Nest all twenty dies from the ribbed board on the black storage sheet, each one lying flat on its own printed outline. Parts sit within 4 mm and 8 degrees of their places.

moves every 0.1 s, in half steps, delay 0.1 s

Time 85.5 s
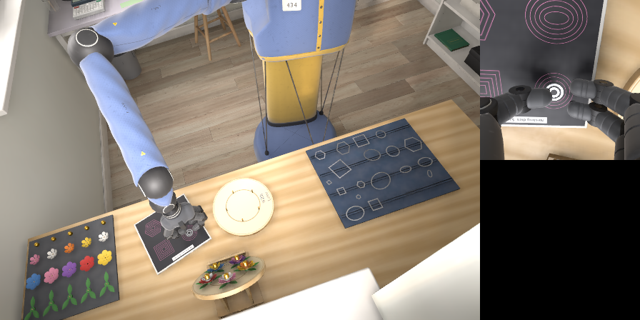C558 R420759344502600501585498552018t500479659i515520661m485520660e377630435

R592468519500506500500t500501500i500498500m500499500e522490479
R602474521500508500500t500500499i500498499m500499499e529488474
R608484523502510501500t500501500i500499500m500499500e533496469
R609492526502510501500e538506464
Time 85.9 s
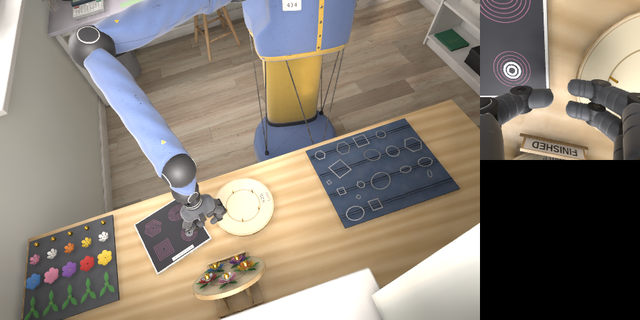C558 R443754348501600501588498547015t500480658i515518660m485518660e383627430

R609496526501510498500e537504466
R609498526501510498500
R608496523500508500500t500499500
R608496523500508500500
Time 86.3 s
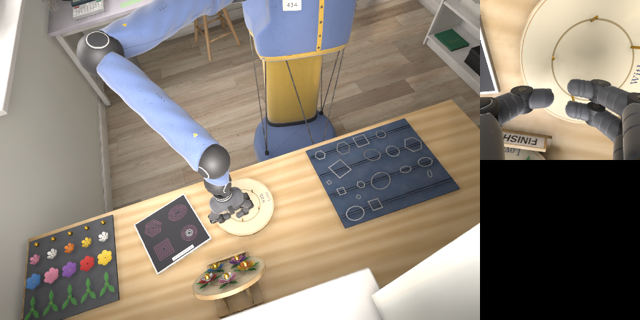C558 R466753353501600501591498541014t500481658i515518660m485518660e392627422

R607498525501510498500e553510460
R610498524501510498500e557504460
R608496523500508500500e559504460
R610496524500508500500e564512458
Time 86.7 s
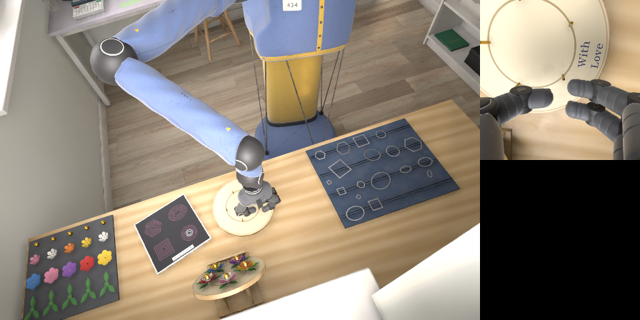C558 R488754357502600501594498534015t500480658i515518660m485518660e404628413

R610496524500510500500e563512460
R609500526500510500500e567508462
R609498526500510500500e573510462
R610498524501508498500e577512464
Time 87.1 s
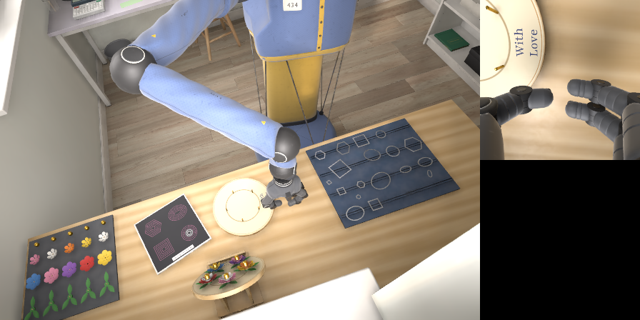C558 R509754361501600501596499528015t500480658i515518660m485518660e415629407

R608498523499508497500e578514467
R608500523498510499500e577514469
R607498525500510500500e581516470
R609498526500508500500e586514473
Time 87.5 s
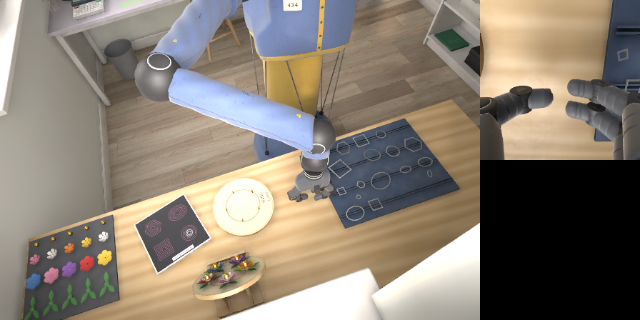C558 R532754366502600501598498521015t500480658i515518660m485518660e432630399

R610498524500508500500e594494476
R610498524498510499500e603480480
R610498524498510499500e597488484
R605500524500510500500e589506487
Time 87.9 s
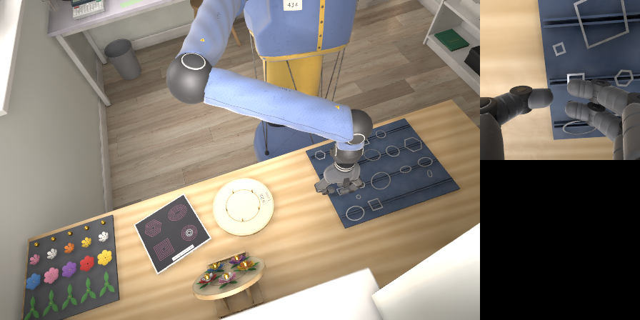C558 R555754371501600500599499514015t500480658i515518660m485518660e453629393

R605500524500510500500e594514489
R609498526500508500500e597514493
R610498524498508499500e594520495
R608498523498510499500e592520499
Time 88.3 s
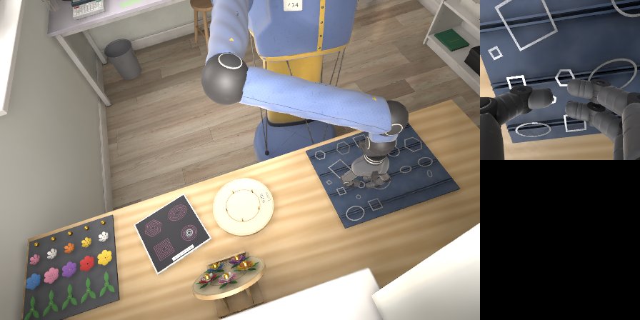C558 R580754376501600501600499507015t500480658i515518660m485518660e479631391

R607500525499510497500e597520503
R609500526499508497500e603496510
R609500526498508499500e615482518
R610498524498510499500e611492521
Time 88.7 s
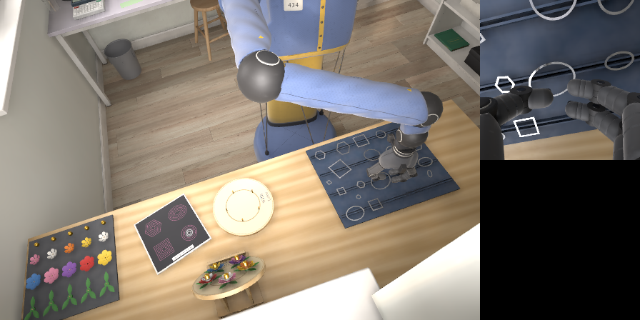C558 R601755380502600500600498501015t500480658i515518660m485518660e495631391

R608500523500510500500e604512522
R606500523501508498500e599520524
R599504524498508499500
R589506522498510499500
